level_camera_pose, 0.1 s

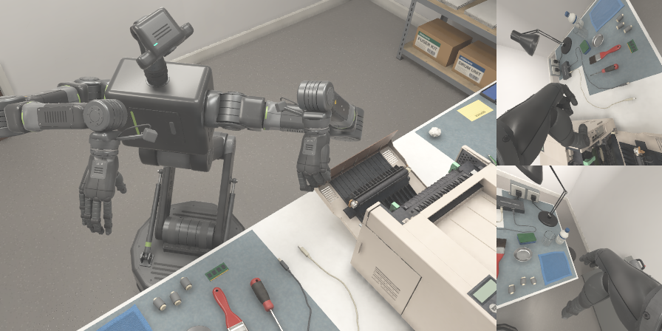R -311 878 661, 0 100 0, -16 0 -99, 96, tips 15 -12 123, 21 106 124, 4 106 125, -13 107 122, -28 104 102. L 177 908 775, 43 90 2, 47 -24 85, 26, tips 15 -17 110, 17 -73 107, 6 -44 74, -10 -40 65, -21 -39 59. Camera 1264, 0 74 67, 100 0 0
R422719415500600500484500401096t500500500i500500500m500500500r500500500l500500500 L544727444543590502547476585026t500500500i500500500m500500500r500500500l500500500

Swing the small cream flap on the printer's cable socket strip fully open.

R422720415500600500484500401096 L547730444554584499553467578022t501495497i501504499m500500499r500500499l500500499
